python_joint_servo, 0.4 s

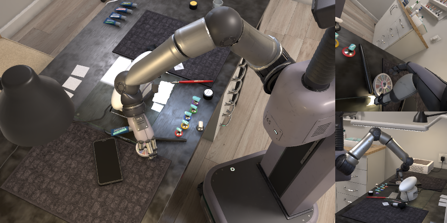R joints 141 -7 -12 97 56 -67 -137, 476 -93 30, 5 1 -100, -13 99 0, 70, tips 13 -1 105, 20 81 106, 5 83 105, -8 34 55. Torso joints 566. Camera 590 399 886, -20 -55 -81, -95 33 1
arm.servo_j([2.458, -0.127, -0.203, 1.687, 0.973, -1.172, -2.385])
arm.gripper.move(0.070)
arm.move_thumb(0.013, -0.001, 0.105)
arm.move_index(0.020, 0.081, 0.106)
arm.move_middle(0.005, 0.083, 0.105)
arm.move_ring(-0.008, 0.034, 0.055)
torso.move(0.566)

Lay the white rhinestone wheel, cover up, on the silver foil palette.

arm.servo_j([2.436, -0.125, -0.200, 1.692, 0.986, -1.149, -2.409])
arm.gripper.move(0.072)
arm.move_thumb(0.013, -0.003, 0.105)
arm.move_index(0.020, 0.082, 0.106)
arm.move_middle(0.005, 0.081, 0.105)
arm.move_ring(-0.008, 0.034, 0.054)
